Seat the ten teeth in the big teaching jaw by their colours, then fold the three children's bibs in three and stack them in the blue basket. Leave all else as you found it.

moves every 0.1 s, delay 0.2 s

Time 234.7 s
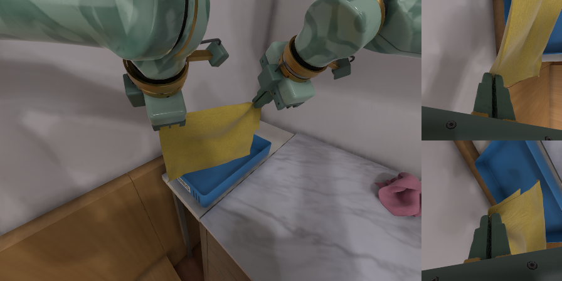C536 R528539345479576561526564428003e604510279 L477539326479577561526564428002e416497287 E502536

hold
hold
hold
hold
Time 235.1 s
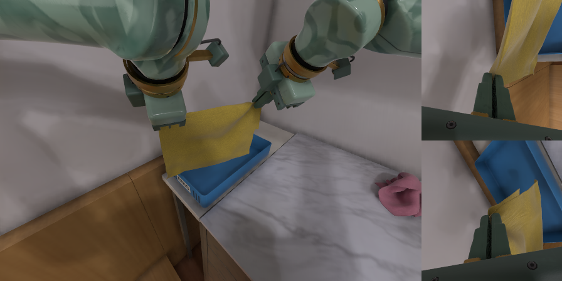C536 R528539345479576561526564428003e604510279 L477539326479577561526564428002e416497287 E502536

hold
hold
hold
R503499505500497500500 L504500500500497500500
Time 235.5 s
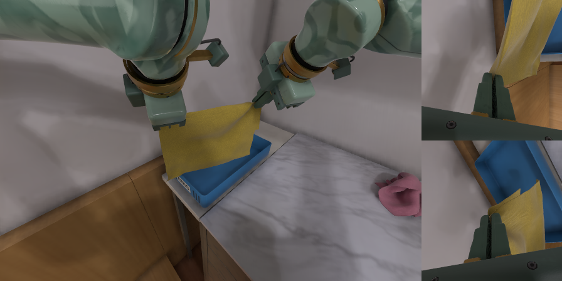C536 R528539345479576561526564428003e604510279 L477539326479577561526564428002e416497287 E502536

R506499512500494500500 L509500502500494500500
R510499519500491500500 L516501503500491500500
R511499524500489500500 L520501505500489500500
R512500527500488500500 L522500505500488500500
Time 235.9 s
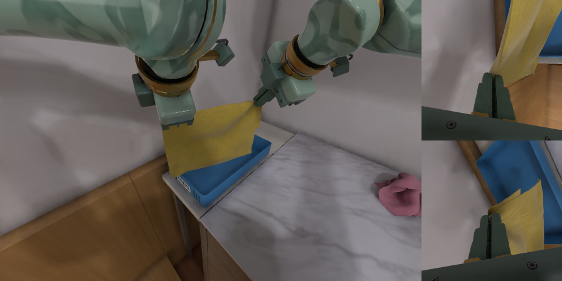C536 R531539349474577559531564430003e605512280 L480539327474577558532564430002e423494288 E502536

R511500527500487500500 L523500506500488500500
R510500527501487500500 L523500506500488500500
R510501526501488500500 L523501506501488500500
R510506522501489500500 L522506505501489500500
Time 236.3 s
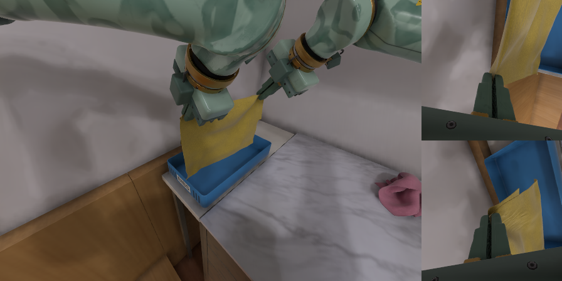C536 R535539361463577552544564437003e605517283 L490540330463577552544564437002e439491287 E502536

R508512517500490500500 L520512503500491499500
R506520509 L513520500500495499500
R503526501 L506526498e508512509
R502524497501500500500 L503523497e503512509
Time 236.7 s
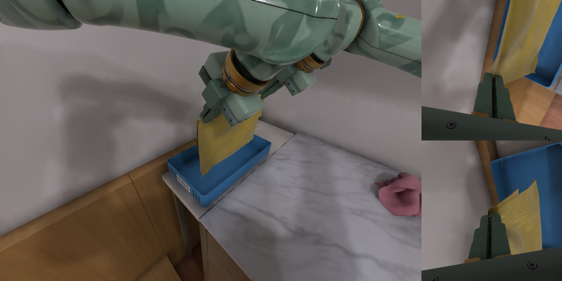C536 R538543369457577547551564443003e603520285 L497543331457577547552564443002e451491286 E502536

R502517497 L502517497500500500500e502508506
R501508498 L501509498e501504503
R500501498
hold
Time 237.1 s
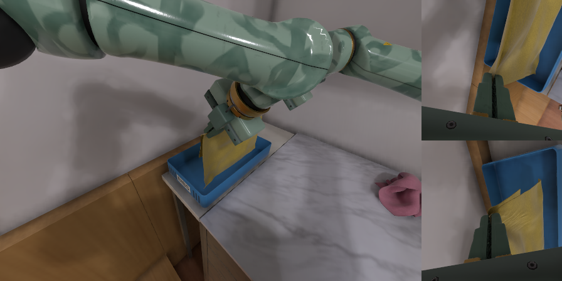C536 R539553368456576548551565444003e606526285 L499553331456576547552564444002e453496290 E502536

hold
hold
hold
hold
